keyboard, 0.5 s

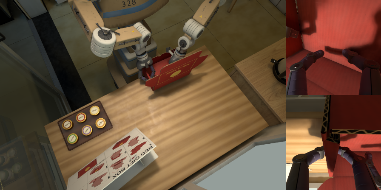R 27 974 456, 25 86 -45, 89 -2 45, 3, tips 0 -15 144, 0 4 143. L 139 978 490, -29 91 -30, 73 41 55, 38, tips 0 27 146, 0 -28 146. Base. Camera 1808, -1 94 35, 100 1 0

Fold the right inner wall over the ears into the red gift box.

R> a1 f12 w1 k11 q2 l4 x3 thumb 0 -20 13 index 0 27 21 L> z11
